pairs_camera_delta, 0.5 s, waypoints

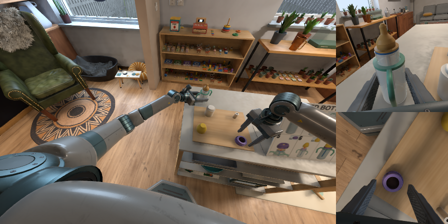R 419 136 604, 0 63 78, -26 -75 61, 75. L 262 -112 821, 87 -6 49, 38 72 -58, 59. Base. Camera 622, 0 -63 -78

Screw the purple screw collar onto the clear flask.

R: position x=+0 y=+25 z=+34 | L: position x=+0 y=+0 z=+0 grip=-10 | base forward=+0 left=+0 turn_left=+0.0
